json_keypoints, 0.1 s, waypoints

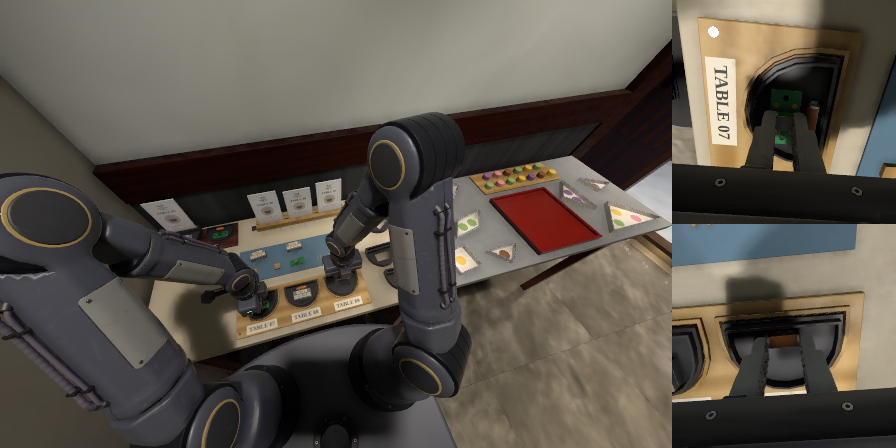R 338 -118 34, 0 0 -100, 0 -100 0, 27. L 317 151 35, 0 0 -100, 100 0 0, 13. Base. Camera 44 -19 727, 58 -16 -80, -26 -97 0
{"right": {"points": [337.7, -117.3, 154.5, 337.9, -94.1, 34.4, 337.8, -141.2, 34.6]}, "left": {"points": [316.9, 150.7, 155.1, 333.1, 150.9, 35.1, 300.0, 150.9, 35.2]}, "base": [0.0, 0.0, 0.000]}

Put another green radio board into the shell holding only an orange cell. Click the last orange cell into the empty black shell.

{"right": {"points": [337.7, -116.8, 141.1, 337.9, -107.2, 21.1, 338.0, -127.3, 21.1]}, "left": {"points": [316.7, 151.2, 146.9, 331.2, 151.5, 26.9, 301.4, 151.2, 27.0]}, "base": [0.6, -0.1, -0.001]}
